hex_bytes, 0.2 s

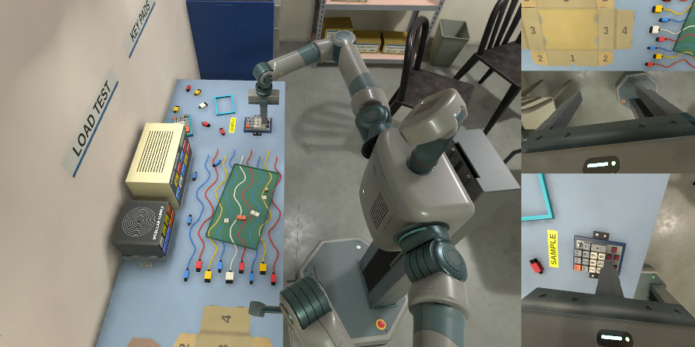R 1 1075 1072, -1 100 0, 100 1 -4, 0. L 68 845 148, 0 100 0, -10 0 100, 128. Base. Camera 1119, -1 81 58, 100 1 0

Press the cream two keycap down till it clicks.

8008098B5800800800FFF7FB7FA800800800800000800800800
